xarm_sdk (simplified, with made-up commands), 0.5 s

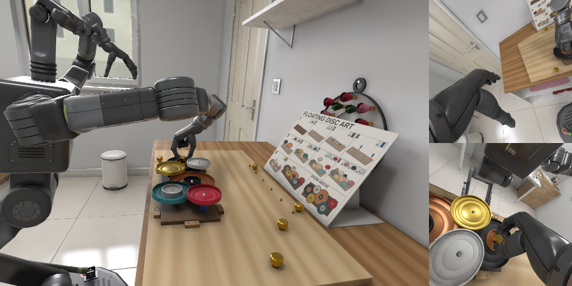R 455 -103 71, 0 0 -100, -87 49 0, 18, tips 13 30 124, 23 64 125, 6 63 125, -10 40 61, -21 40 55. L 281 250 348, 0 -1 -100, -100 0 0, 96, tips 15 12 123, 21 -106 124, 4 -106 125, -13 -107 122, -28 -104 102. Base. Camera 158 -883 372, 46 84 -27, 89 -46 7
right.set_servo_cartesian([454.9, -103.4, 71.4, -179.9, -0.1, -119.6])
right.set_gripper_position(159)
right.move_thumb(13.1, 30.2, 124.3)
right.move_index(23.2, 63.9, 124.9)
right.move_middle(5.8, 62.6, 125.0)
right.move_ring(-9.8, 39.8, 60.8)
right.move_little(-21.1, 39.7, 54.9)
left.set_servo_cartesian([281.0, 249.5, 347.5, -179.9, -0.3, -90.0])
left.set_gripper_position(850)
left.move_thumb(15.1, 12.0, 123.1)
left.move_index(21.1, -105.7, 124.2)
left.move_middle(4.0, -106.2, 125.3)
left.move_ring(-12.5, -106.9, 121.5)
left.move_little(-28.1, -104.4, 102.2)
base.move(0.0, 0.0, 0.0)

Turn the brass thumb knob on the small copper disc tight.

right.set_servo_cartesian([452.7, -104.5, 71.4, -179.9, -0.1, -180.0])
right.set_gripper_position(26)
right.move_thumb(18.6, 51.4, 117.3)
right.move_index(21.8, 55.1, 122.1)
right.move_middle(5.8, 53.7, 121.8)
right.move_ring(-9.7, 41.2, 56.7)
right.move_little(-21.2, 40.7, 52.6)
left.set_servo_cartesian([280.8, 249.1, 347.6, -179.9, -0.3, -90.0])
